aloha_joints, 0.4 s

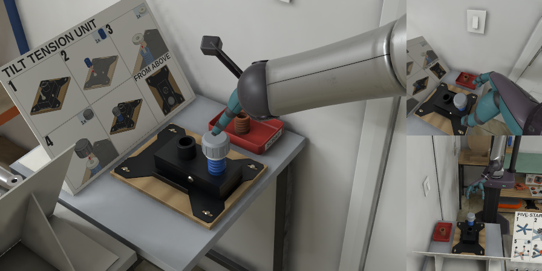R joints -5 9 -11 116 -63 32 138, 542 -126 237, 55 7 -83, 12 -99 0, 84, tips 15 -3 124, 24 96 126, 6 97 125, -10 40 66, -21 39 59. Torso joints 641. Camera 52 450 819, 54 -55 -64, -74 -67 -6
[-0.091, 0.161, -0.194, 2.022, -1.105, 0.550, 2.417, 0.87, 0.015, -0.003, 0.124, 0.024, 0.096, 0.126, 0.006, 0.097, 0.125, -0.010, 0.040, 0.066, -0.021, 0.039, 0.059, 0.641]

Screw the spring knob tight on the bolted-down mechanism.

done
